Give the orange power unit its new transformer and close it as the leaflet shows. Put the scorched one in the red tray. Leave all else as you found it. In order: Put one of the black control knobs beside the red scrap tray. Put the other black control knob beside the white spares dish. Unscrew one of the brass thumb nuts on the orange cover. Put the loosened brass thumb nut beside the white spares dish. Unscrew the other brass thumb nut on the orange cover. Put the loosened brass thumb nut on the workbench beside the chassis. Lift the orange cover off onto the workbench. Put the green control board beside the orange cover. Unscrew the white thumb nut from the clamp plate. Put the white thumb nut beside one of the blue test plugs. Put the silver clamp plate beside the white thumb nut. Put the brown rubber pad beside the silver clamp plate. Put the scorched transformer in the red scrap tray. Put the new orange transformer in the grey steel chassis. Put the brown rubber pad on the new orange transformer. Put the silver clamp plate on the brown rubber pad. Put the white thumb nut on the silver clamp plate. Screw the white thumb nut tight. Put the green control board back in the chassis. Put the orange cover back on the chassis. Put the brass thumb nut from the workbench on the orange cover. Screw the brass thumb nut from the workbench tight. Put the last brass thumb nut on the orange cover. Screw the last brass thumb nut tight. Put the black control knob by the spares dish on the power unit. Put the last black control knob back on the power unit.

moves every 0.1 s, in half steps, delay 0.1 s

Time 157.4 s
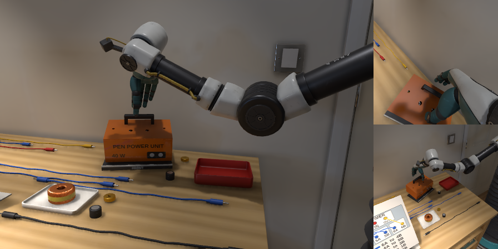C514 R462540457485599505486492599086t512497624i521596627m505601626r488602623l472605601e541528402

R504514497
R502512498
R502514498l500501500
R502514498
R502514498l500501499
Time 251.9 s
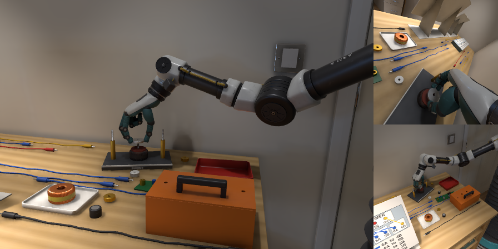C514 R463562457500600500401500486032t515523624i524568625m506570625r490542558l478541552e555526422

hold
hold
R504494483500498500500t500508499l501500500
R505496463500496500500
R508496430500492500500
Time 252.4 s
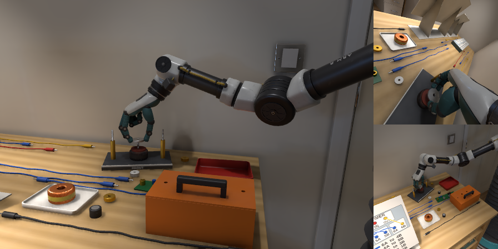C514 R463562456500600500401500486032t515522624i524568625m506569625r490543557l478541552e555526422

R510498402500488500500
R510508387500486500500
R511518391500486500500t501510498
R508528426498488500500t501511498
R505530465498492500500t501512497i499495499m500494498
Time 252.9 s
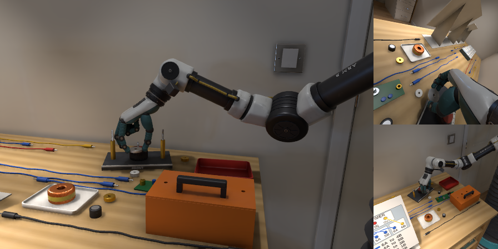C514 R465564435500600501403500477032t515522624i524568625m506569625r490543557l478541552e561536418

R503520490t500512498r500500499l500500499
Rt500508499i499497500m500495499
hold
Rr500500501l500500501
hold
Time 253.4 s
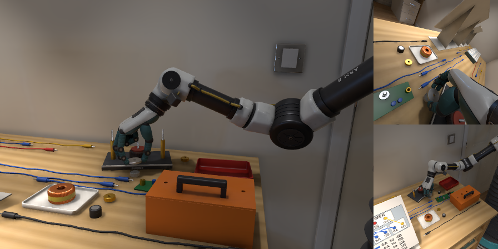C514 R465569430500600500404500473032t515522625i524568626m506570626r490543556l478541551e562539416

hold
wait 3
R502516500
R500534500
R502540498
R502528498
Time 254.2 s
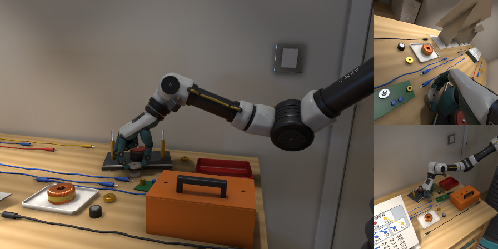C514 R465573430500600499404500473032t515522625i523568626m506569626r490543557l478542552e563540416

R502514498
R502504500502500500500
hold
hold
hold
